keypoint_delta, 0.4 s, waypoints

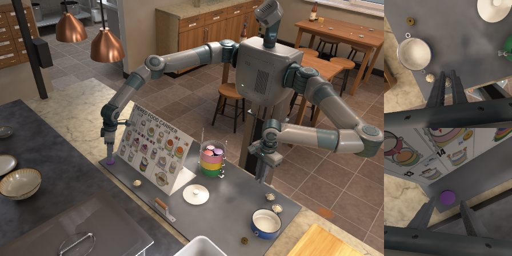R -379 1033 1164, -12 99 -1, 14 0 -99, 60. L 333 922 912, 0 100 0, -59 0 80, 14. Base. Camera 1102, 3 59 81, 100 -4 0

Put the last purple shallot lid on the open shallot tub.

R495543500 L500500500 B500500500
